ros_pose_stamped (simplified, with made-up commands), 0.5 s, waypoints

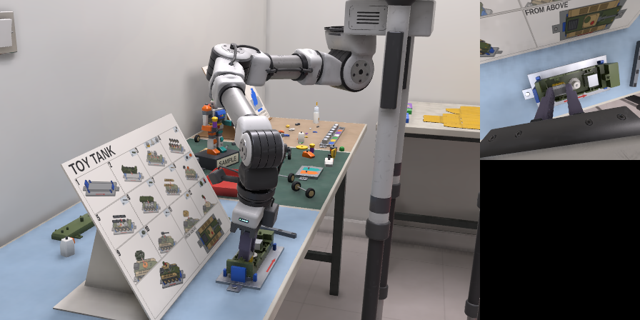R 326 544 50, 17 -17 -97, 2 -98 18, 23. Base. Camera 4 1473 520, 33 -90 -28, -94 -34 1
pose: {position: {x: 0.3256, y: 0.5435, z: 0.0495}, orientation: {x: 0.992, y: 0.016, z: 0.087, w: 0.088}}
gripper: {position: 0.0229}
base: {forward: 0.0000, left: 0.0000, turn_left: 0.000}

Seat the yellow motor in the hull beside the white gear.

pose: {position: {x: 0.3254, y: 0.5437, z: 0.0414}, orientation: {x: 0.992, y: 0.016, z: 0.087, w: 0.088}}
gripper: {position: 0.0131}
base: {forward: -0.0001, left: 0.0000, turn_left: 0.000}
